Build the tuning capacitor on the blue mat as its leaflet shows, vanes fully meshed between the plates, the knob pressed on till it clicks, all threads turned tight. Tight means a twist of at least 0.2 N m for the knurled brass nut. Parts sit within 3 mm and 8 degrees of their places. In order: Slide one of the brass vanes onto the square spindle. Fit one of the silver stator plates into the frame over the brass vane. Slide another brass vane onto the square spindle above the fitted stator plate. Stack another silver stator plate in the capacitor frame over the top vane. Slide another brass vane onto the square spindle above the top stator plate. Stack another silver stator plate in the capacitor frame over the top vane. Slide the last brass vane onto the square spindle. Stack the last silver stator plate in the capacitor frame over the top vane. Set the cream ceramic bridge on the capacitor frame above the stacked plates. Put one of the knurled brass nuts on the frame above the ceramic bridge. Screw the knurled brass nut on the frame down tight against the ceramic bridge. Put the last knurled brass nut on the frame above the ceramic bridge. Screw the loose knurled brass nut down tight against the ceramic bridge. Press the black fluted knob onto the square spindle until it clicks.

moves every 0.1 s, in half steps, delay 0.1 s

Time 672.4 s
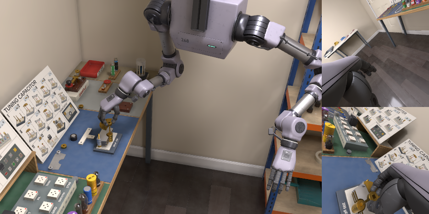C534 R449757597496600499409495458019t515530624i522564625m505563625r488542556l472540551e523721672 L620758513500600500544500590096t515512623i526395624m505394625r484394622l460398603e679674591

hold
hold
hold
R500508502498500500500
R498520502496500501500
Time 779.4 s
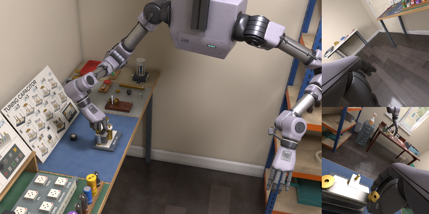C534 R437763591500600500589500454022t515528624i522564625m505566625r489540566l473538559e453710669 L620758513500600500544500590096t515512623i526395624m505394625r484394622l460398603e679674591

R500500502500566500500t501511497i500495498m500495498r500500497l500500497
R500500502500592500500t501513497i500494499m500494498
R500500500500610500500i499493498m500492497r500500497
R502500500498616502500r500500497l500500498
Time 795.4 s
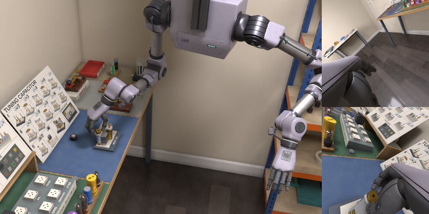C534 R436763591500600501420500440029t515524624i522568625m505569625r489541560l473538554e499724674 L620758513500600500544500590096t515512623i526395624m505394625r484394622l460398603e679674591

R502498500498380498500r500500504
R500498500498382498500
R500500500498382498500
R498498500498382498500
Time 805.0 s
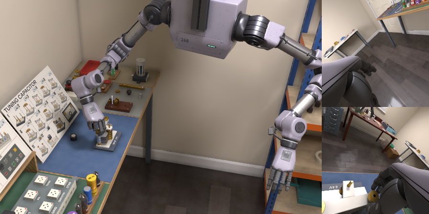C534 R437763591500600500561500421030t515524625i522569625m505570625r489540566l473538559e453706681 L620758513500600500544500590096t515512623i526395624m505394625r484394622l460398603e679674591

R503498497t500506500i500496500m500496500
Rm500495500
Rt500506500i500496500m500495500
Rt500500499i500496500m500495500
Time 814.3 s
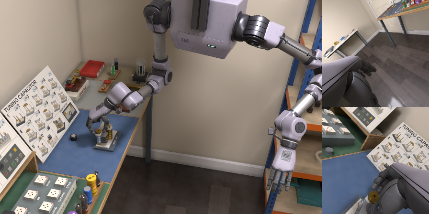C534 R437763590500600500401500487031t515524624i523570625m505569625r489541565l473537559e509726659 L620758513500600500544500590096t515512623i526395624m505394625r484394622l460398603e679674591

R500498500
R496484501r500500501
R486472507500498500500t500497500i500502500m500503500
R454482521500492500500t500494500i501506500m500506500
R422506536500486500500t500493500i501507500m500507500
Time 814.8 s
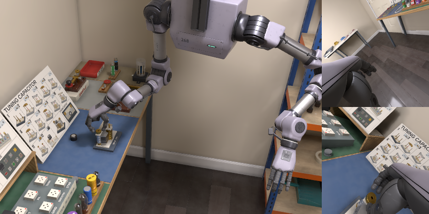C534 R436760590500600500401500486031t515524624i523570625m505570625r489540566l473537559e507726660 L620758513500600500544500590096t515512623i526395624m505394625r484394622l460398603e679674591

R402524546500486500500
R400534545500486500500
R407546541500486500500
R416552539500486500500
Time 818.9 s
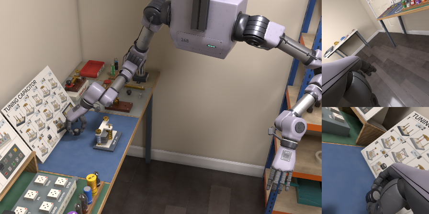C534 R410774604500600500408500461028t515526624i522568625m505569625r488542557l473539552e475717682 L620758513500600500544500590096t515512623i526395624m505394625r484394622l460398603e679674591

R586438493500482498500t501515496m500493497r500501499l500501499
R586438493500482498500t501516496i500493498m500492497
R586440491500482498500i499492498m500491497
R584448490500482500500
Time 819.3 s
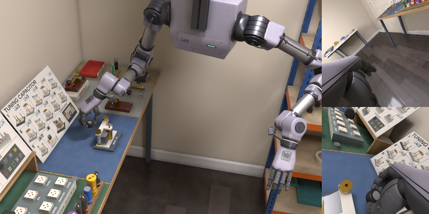C534 R428761603500600500413500450027t515526624i522568625m505568625r488543555l472540551e484717688 L620758513500600500544500590096t515512623i526395624m505394625r484394622l460398603e679674591

R588466491500482500500
R588486493500484498500
R567502494500488498500
R542508495500492500500
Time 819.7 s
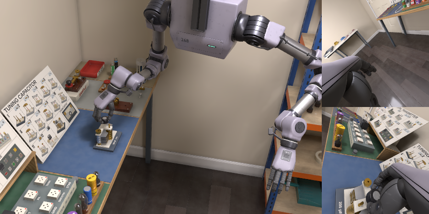C534 R445755601500600500420500440027t515526624i522568625m505568625r488543555l472540550e504720685 L620758513500600500544500590096t515512623i526395624m505394625r484394622l460398603e679674591

R517506498t501511497i500496499m500494498
R506502499
R500500500498500498500
R500500500
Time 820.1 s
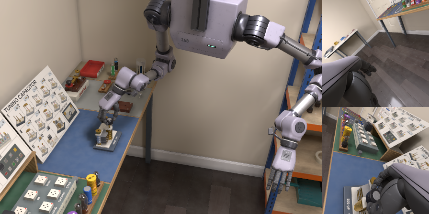C534 R449756601500600500421500438027t515526624i522568625m505568625r488543555l472540550e513720683 L620758513500600500544500590096t515512623i526395624m505394625r484394622l460398603e679674591

hold
R500502500
R500506500
R498510500
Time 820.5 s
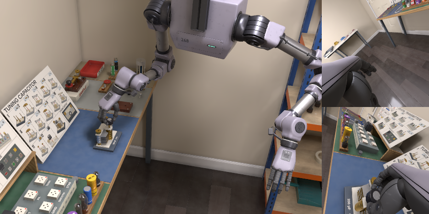C534 R449757601501600499421500438027t515526624i522568625m505568625r488543555l472540550e513720683 L620758513500600500544500590096t515512623i526395624m505394625r484394622l460398603e679674591

R498512502
R498512502
R500512502
R500512500
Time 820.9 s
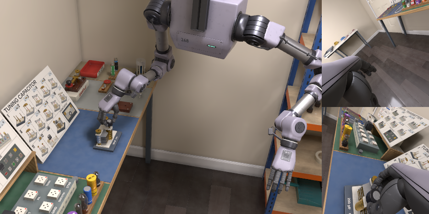C534 R449759601500600500421500438027t515526624i522568625m505568625r488543555l472540550e512720684 L620758513500600500544500590096t515512623i526395624m505394625r484394622l460398603e679674591

R500512500
R500510500
hold
hold
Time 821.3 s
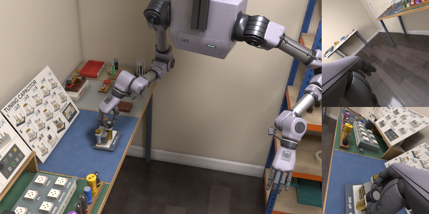C534 R449761601500600500421500438027t515526624i522568625m505568625r488543555l472540550e512719684 L620758513500600500544500590096t515512623i526395624m505394625r484394622l460398603e679674591

R500500500t502513497i500494499m500493498
hold
hold
hold
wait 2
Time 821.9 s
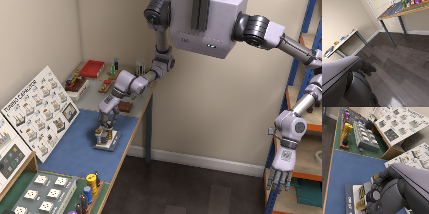C534 R449761601500600500421500438027t515526624i522568625m505568625r488543555l472540551e512719684 L620758513500600500544500590096t515512623i526395624m505394625r484394622l460398603e679674591

R500502500t501515496i500493498m500492497r500500501l500500501
Rt503528490i499486496m500486494r500499502
R500504500t505541482i498480493m500479491
R500506500t505541481r500500501
R502510500t505542479i498479492m500478490r500501499
R502514500t506547474i498477491m500475488
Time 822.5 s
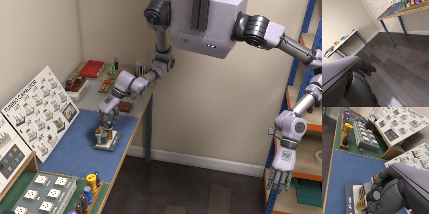C534 R449761601500600499421500438024t515528624i522566624m505568624r488542557l472540551e512719684 L620758513500600500544500590096t515512623i526395624m505394625r484394622l460398603e679674591

R503518503t507550470i498474490m500473487
R503522503t508552467i498473489m500472486l500500499
R503526503
R505530505
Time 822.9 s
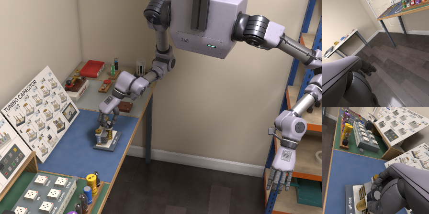C534 R449762601500600499421499438023t515528624i522565624m505568624r488543556l472540551e513719684 L620758513500600500544500590096t515512623i526395624m505394625r484394622l460398603e679674591

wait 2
R503526505
hold
R503524505
R502514502503508497500
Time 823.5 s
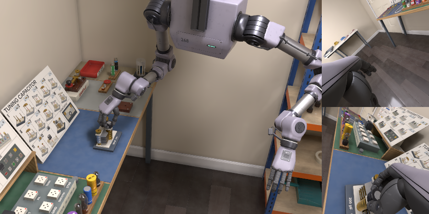C534 R449762601499600498421498438023t515528624i522565624m505567624r488543556l472540550e514719684 L620758513500600500544500590096t515512623i526395624m505394625r484394622l460398603e679674591

R500504500503516497500
R500500500502516498500
R500496500502510500500
hold
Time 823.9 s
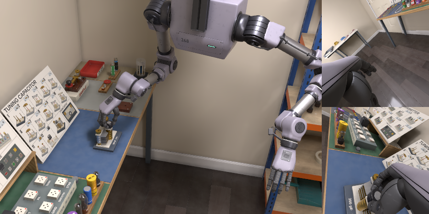C534 R449762601500600500416500445023t513528624i522564624m505568624r488543556l472540550e515720681 L620758513500600500544500590096t515512623i526395624m505394625r484394622l460398603e679674591

hold
Rt508543478i498480492m500478490
R498498502500502498500t502516496i499493498m500492498
Rt500499500i500501500m500500501
Rm500501500
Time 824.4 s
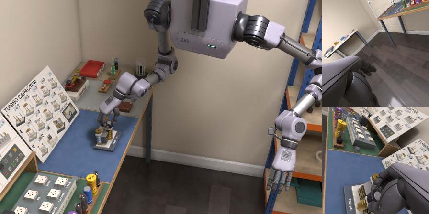C534 R449762600500600500415500447025t512527624i522565624m505568625r488543556l472540550e516720680 L620758513500600500544500590096t515512623i526395624m505394625r484394622l460398603e679674591

Ri500501500
Rt500501499m500501499
Rt500499499i500502500m500502500
R500500500t501494499i501507500m500507500r500499503l500499503
Rt502490500i501512500m500509500r500499505l501498505
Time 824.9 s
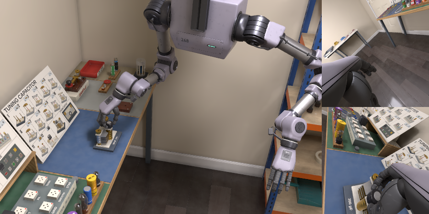C534 R449761601500600500415500447031t513524623i522568625m505571625r488543556l472540551e516720680 L620758513500600500544500590096t515512623i526395624m505394625r484394622l460398603e679674591

Rt502492501i501509501m500506501r500499505l501498507
Rt501497501i500504500r500499505
Rt501501501i500499501m500499501r500499504l500500504
Ri500497500m500497500r500498504
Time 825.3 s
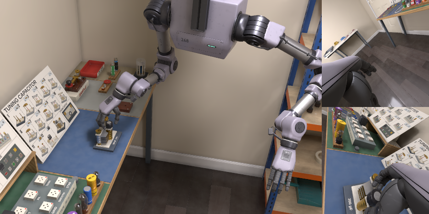C534 R449761601500600500415500447047t514516624i523578625m505579626r489541562l473538558e516720680 L620758513500600500544500590096t515512623i526395624m505394625r484394622l460398603e679674591

hold
Rt500501500
Rr500500501
hold
R500498500
R500486500
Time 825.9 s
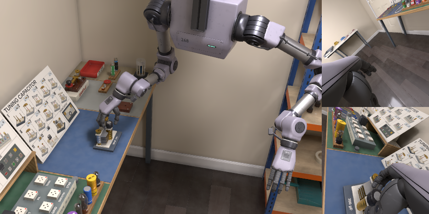C534 R449761601500600500415500447043t515518624i523576625m505576625r489540566l473538559e516720680 L620758513500600500544500590096t515512623i526395624m505394625r484394622l460398603e679674591

R498468500t500499500i500501500m500501500
R491440502
R480418506
R456418513t500499500
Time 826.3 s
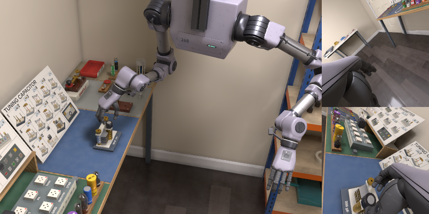C534 R448753601500600500415500447044t515517624i523576625m505577625r489540566l473538559e515721680 L620758513500600500544500590096t515512623i526395624m505394625r484394622l460398603e679674591

R437430517
R443452516
R461468510
R485488503
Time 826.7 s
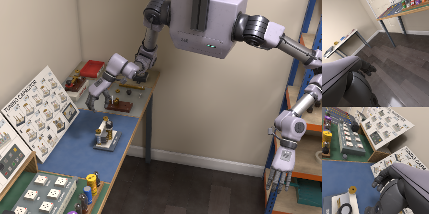C534 R437740604500600500415500447045t515517624i523576625m505577625r489540566l473538559e489718688 L620758513500600500544500590096t515512623i526395624m505394625r484394622l460398603e679674591

hold
hold
hold
R500500500
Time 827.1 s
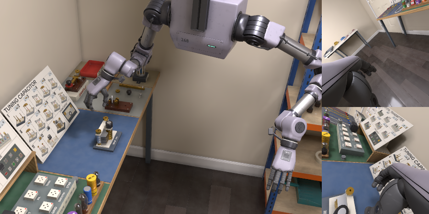C534 R436739604501600500415500447045t515517624i523576625m505577625r489540566l473538559e482715691 L620758513500600500544500590096t515512623i526395624m505394625r484394622l460398603e679674591

hold
hold
hold
hold
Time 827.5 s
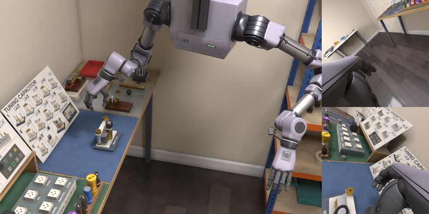C534 R436739604500600500415500447045t515517624i523576625m505577625r489540566l473538559e482715691 L620758513500600500544500590096t515512623i526395624m505394625r484394622l460398603e679674591

hold
hold
hold
hold
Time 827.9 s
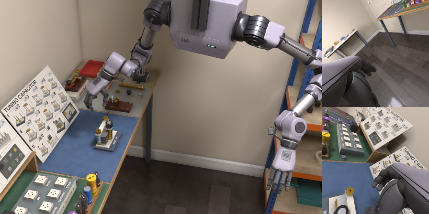C534 R436739604500600500415500447045t515517624i523576625m505577625r489540566l473538559e482715691 L620758513500600500544500590096t515512623i526395624m505394625r484394622l460398603e679674591

done
